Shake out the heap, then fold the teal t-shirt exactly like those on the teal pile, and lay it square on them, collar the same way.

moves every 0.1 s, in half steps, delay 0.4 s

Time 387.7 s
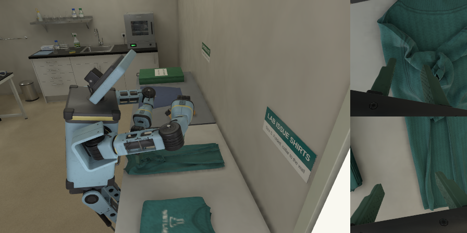C530 R505690517492600499491500600081e493638443 L435743528494600496529506595040e450661602

L505502502502484499500
L508504503502476499500
L509506505502470499500e498504505
L509508505503466501500e496504506
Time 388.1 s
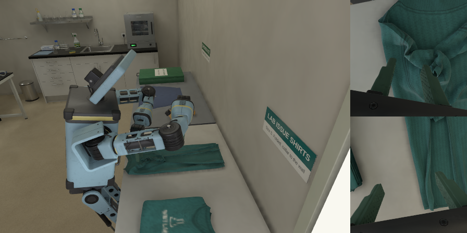C530 R506690517492600499491500600081e493638443 L436741529494600496529506596040e450660603

L509508505503464501497e496510506
L509510505503464501500
L508512503502466499500
L508510503502466499500
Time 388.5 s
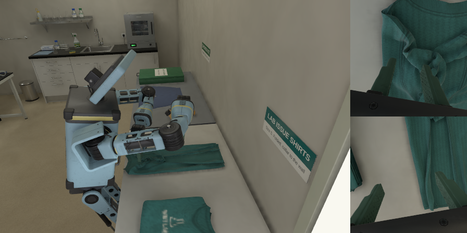C530 R505690517492600499491500600081e493638443 L437742529495600497509504600040e449661604

L505512502501466502500
L505514502501466502500
L505514502503466501500
L503512501503466501500
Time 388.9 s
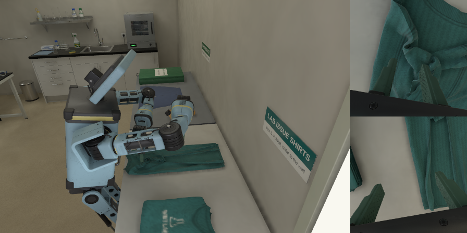C530 R506690517492600499491500600081e493638443 L439744530496600497482502598037e448664605

L503514501500466500500
L503522501500472500500
L501530502500480500500
L500532500500490500500
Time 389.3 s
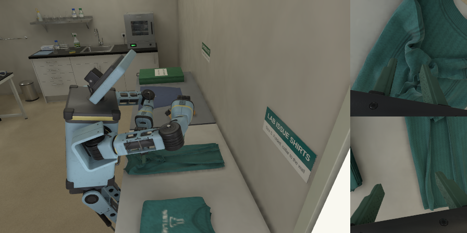C530 R506690517492600499491500600081e493638443 L440747531495600497457500590037e447668606

L500526500
L500514500
hold
hold
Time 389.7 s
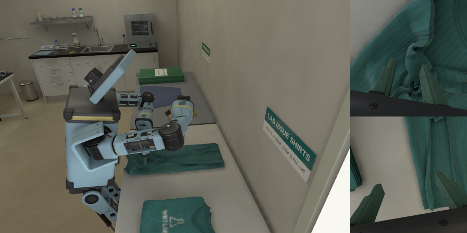C530 R505690517492600499491500600081e493638443 L440753531496600497440500580037e446673606

L499500503500500500490
L499500503500500500481
L499500503
L499500503500500500488
L499500503
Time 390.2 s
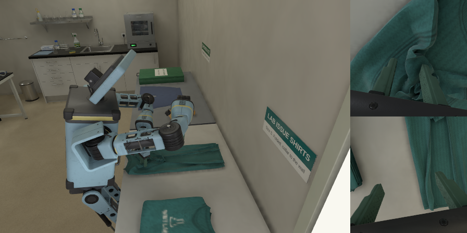C530 R505690517492600499491500600081e493638443 L440755531496600497440500580037e445675606

L497500503500500500495
hold
L498500501
hold
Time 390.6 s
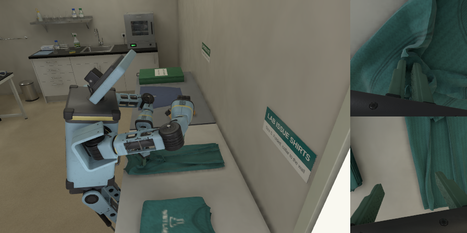C530 R506690517492600499491500600081e493638443 L440755531496600497440500580008e445675607

hold
L501480513496506500490
L504462524488514498500
L504454529484516498500e476458556
L502458525486514497500e475460550
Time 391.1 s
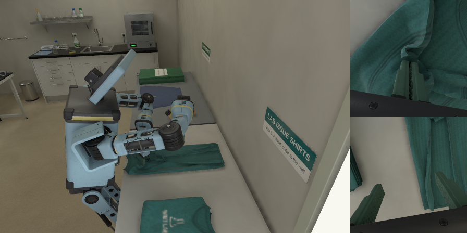C530 R505690517492600499491500600081e493638443 L440755532496600497440500580002e445675607

L502474514493508499500
hold
hold
hold
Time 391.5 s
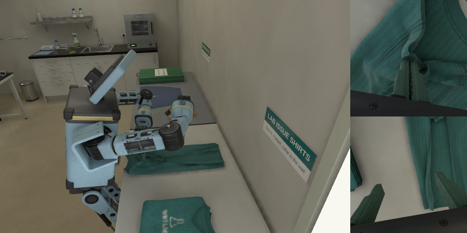C530 R506690517492600499491500600081e493638443 L440749536496599490447507584002e441669615

hold
hold
L497514484504500500500
L497528468509498501500
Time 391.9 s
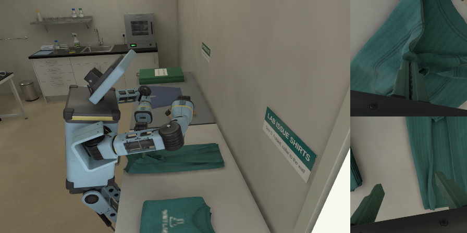C530 R506690517492600499491500600081e493638443 L440745538496599487450510586002e439666619

L499538468513494501500
L498540475514492503500
L498526486509494501500
hold
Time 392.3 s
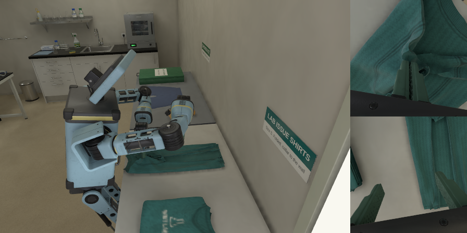C530 R505690517492600499491500600081e493638444 L440747537496599488450509586002e441667617

hold
hold
L500500500500500500511
hold
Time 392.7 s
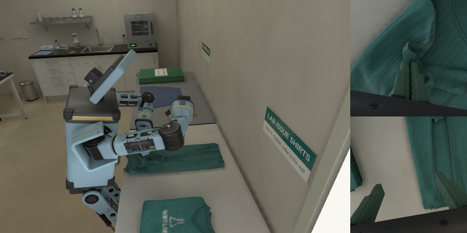C530 R506690517492600499491500600081e493638443 L440754531496600497446500584002e446673606

hold
hold
L500500500500500500513
hold
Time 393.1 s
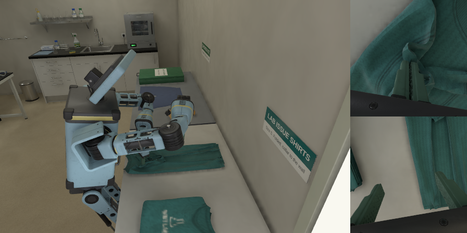C530 R506690517492600499491500600081e493638444 L440754531496600497446501584005e446673606

hold
hold
L501486502
L501470502500502500500
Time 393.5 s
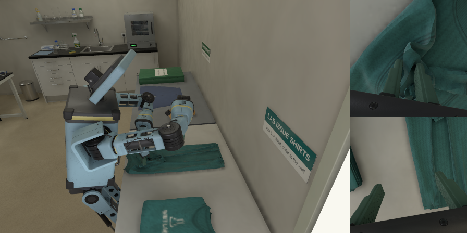C530 R505690517492600499491500600081e493638443 L440754531496600497446501584026e446673606

L501454506500506500500
L499446509500510500512
L503454516498520501500
L502468521496528500509
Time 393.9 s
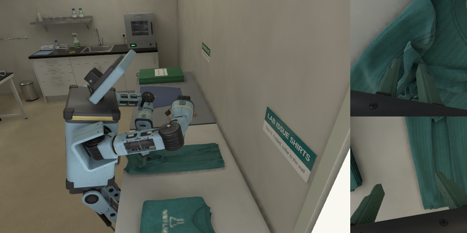C530 R506690517492600499491500600081e493638443 L440752531496600497446501584026e446673606

L503480523495532498500
L504488524495534498505
L501494523495534498500
L501496523495532498503
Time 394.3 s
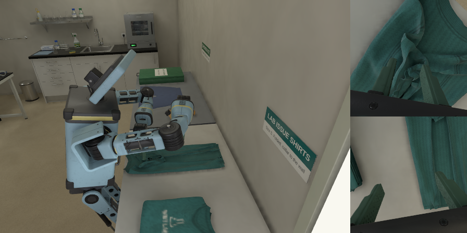C530 R505690517492600499491500600081e493638443 L440742534496600496456502590044e446665610

L502496521497530497500
L503498516497526499500e491482515
L501500513497520499500
L501500508497514499500
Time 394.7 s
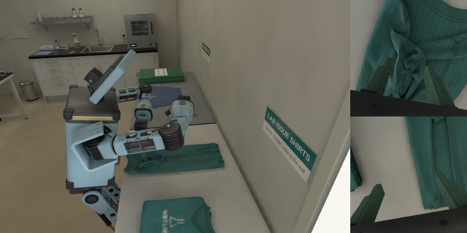C530 R506690517492600499491500600081e493638443 L441739539496600493480506598053e442661616

L501500506
L501500502500502500503
L500500500
hold
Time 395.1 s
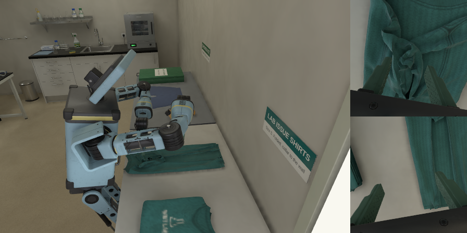C530 R506690517492600499491500600081e493638443 L441739543496599491499509600053e440658620

hold
hold
L500500489504504498494
L499500477510508498482
L500502463517514495500
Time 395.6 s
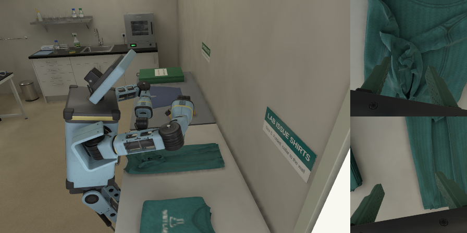C530 R506690517492600499491500600081e493638443 L441739543496599490501510600056e439657621

L502504454523518492486
L502506449525518494500
L501508452525514494490
L500516454526508495500
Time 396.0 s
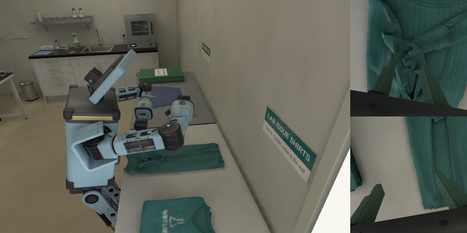C530 R505690517492600499491500600081e493638444 L441739540497600496505504600038e442657617

L500524459524504496495
L500532465522500495500
L500542474520500496500
L500548485516500497500
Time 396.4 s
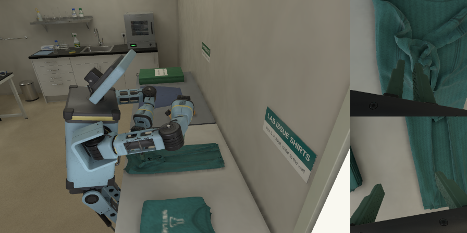C530 R506690517492600499491500600081e493638444 L442741529503599515517484597014e453657594

L502550495510500498500e495544467
L504546505507500497500e491554495
L503542512504500498503e489556511
L504532514502500499503e490542517
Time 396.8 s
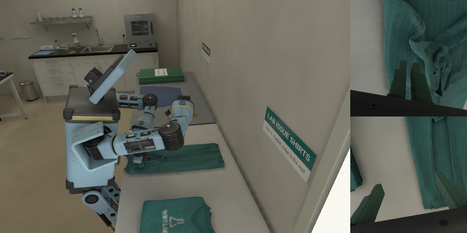C530 R506690517492600499491500600081e493638444 L442749522505595532517468593009e456662574

L503522512502500499496e491528515
L501510506e495514509
hold
hold
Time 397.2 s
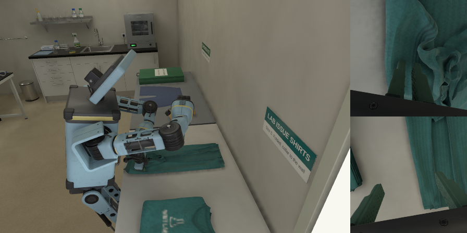C530 R506690517492600499491500600081e493638443 L442759523506593536516463591012e454673571

hold
hold
hold
L502500504500500500508
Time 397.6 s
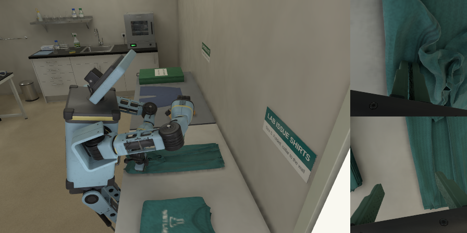C530 R506690517492600499491500600081e493638443 L443760525507593537516462591005e453677573

L503498507500500500518
L502496510
L502496510498500501515
L503498512496500502500
L501498513492500501516
L503498516490500502500
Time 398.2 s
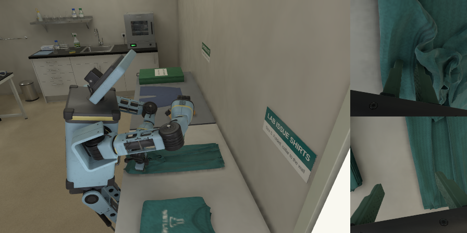C530 R505690517492600499491500600081e493638443 L443760526507593537516462591022e453677574

L503500516488500503517
L503500518487500501500
L505502517486500502516
L503502518486500504500
